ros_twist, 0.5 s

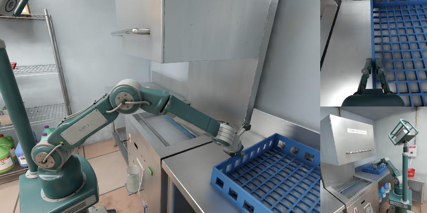R 643 -417 89, 72 -9 -68, -12 -99 0, 8. Base. Camera 4 -653 541, 58 72 -38, 78 -63 1

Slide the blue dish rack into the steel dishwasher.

twist: {linear: {x: -0.002, y: 0.093, z: 0.000}, angular: {x: 0.00, y: 0.00, z: 0.00}}
gripper: {position: 0.000}
cmd_vel: {linear: {x: 0.000, y: 0.000}, angular: {z: 0.000}}
